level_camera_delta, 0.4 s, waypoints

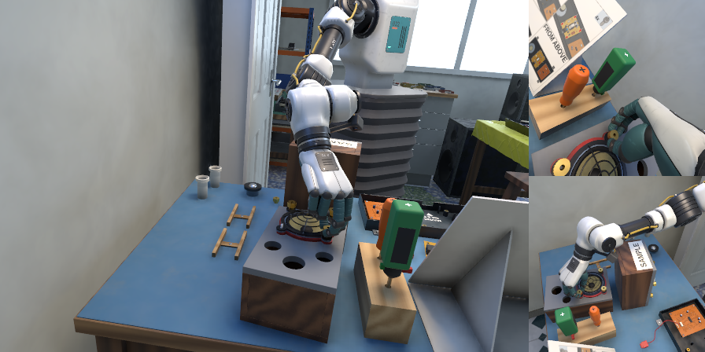R 138 314 574, 0 100 0, 35 0 -94, 8, tips 15 34 124, 24 58 125, 6 57 125, -10 43 56, -22 42 51. Base. Camera 456, 2 36 93, 100 -7 0

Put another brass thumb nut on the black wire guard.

R501500501500549500492t502520493i497490496m500491496r500499500l500500500 B500500500
